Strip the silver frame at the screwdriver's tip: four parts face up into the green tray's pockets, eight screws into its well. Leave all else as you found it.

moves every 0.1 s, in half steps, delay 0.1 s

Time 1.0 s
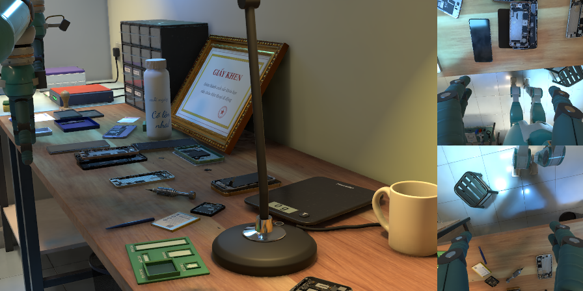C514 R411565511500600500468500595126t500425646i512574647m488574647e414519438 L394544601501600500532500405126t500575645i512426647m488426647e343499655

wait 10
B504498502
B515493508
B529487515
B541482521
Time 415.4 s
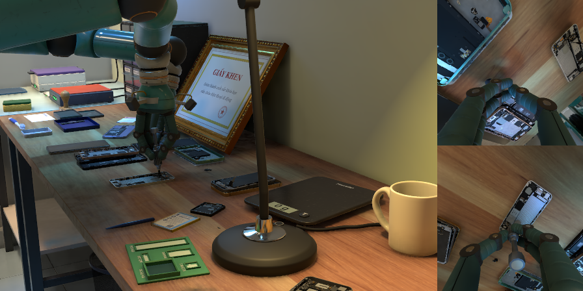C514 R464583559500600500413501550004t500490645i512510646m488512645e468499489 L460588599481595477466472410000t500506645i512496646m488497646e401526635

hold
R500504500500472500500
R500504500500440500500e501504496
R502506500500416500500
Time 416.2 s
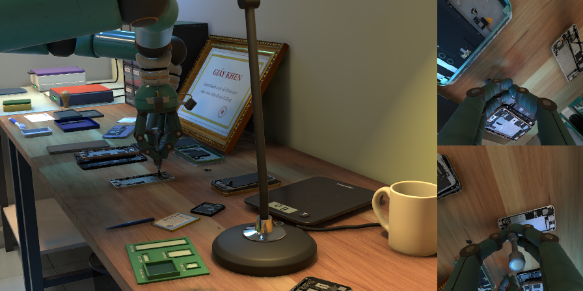C514 R465583559500600500409500459003t500490645i512509646m488512645e469501488 L460588599481595477466472410000t500506645i512496646m488497646e401526635

R500504502498396500500
R500506502500396500500e502508498
R498506502500402500500
R498504500498438500500
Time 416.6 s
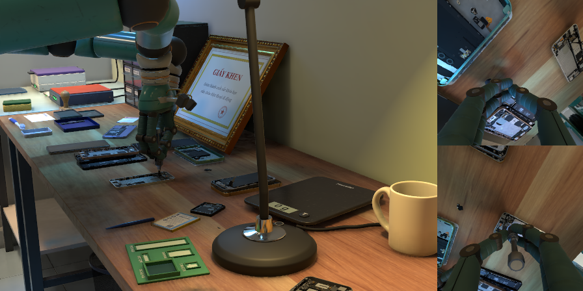C514 R465583560500600500460500408003t500490645i512509646m488512645e469502488 L460588599481595477467472410000t500506645i512496646m488497646e401526635

R500504500500476500500
hold
hold
hold
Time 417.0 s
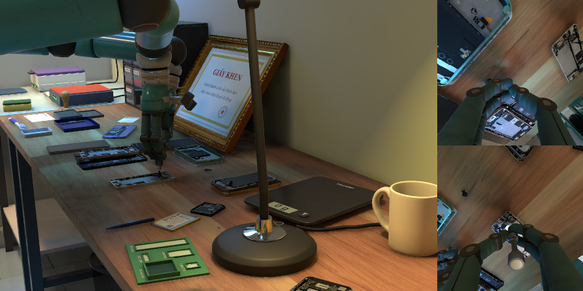C514 R465583560500600500471500404003t500490645i512509646m488512645e469503488 L460588599481595477466472410000t500506645i512496646m488497646e401526635

hold
hold
hold
hold
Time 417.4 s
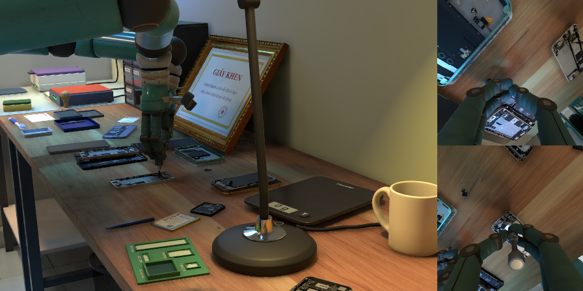C514 R465583560500600500471500404003t500490645i512509646m488512645e469503488 L460588599481595477466472410000t500506645i512496646m488497646e401526635

hold
hold
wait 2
R500502500
R500500500
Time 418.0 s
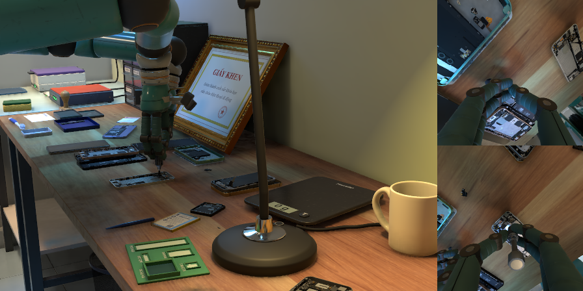C514 R465583560500600500471500404003t500490645i512509646m488512645e469503488 L460588599481595477466472410000t500506645i512496646m488497646e401526635

R500498500
Rt500519490i500489495m500482492
R498502500t500515493i500492496m500486494
hold
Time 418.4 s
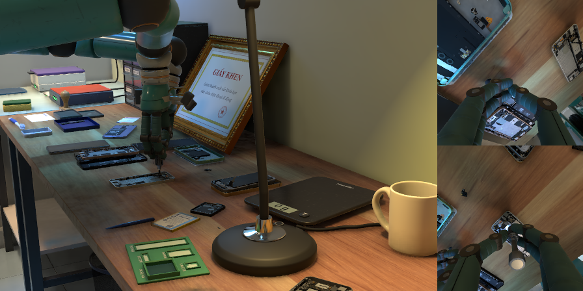C514 R465582560500600500470500404004t500490645i512510646m488512646e469503488 L460588599481595477466472410000t500506645i512496646m488497646e401526635

R500504500
R500506498
Rt500516492i500491496m500485493
Rt500518491i500489496m500483493
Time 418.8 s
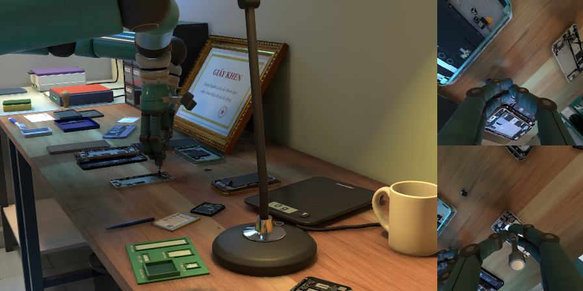C514 R465583560500600500470501405004t500490645i512510646m488512646e469503488 L460588599481595477466472410000t500506645i512496646m488497646e401526635

Rt500520489i500487494m500481491
Rt500521489m500480491
hold
hold
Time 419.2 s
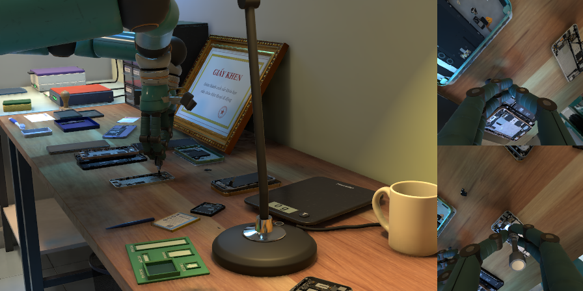C514 R465583560500600500470501405003t500490645i512510646m488512645e469503488 L460588599481595477467472410000t500506645i512496646m488497646e401526635

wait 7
R500500500
R500496500
R500494500
Rt500516492i500491496m500484493
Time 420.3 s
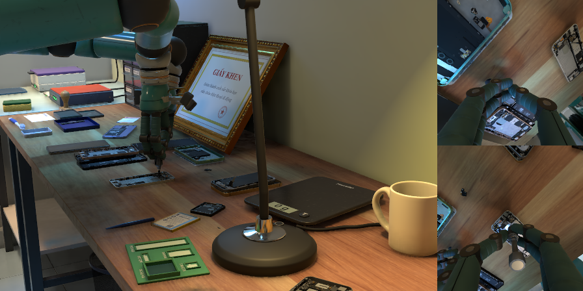C514 R465582560500600500470500405004t500490645i512510646m488512646e469502488 L460588599481595477467472410000t500506645i512496646m488497646e401526635

R502498500t500514493i500492497m500485494
hold
R502502502
R500504502
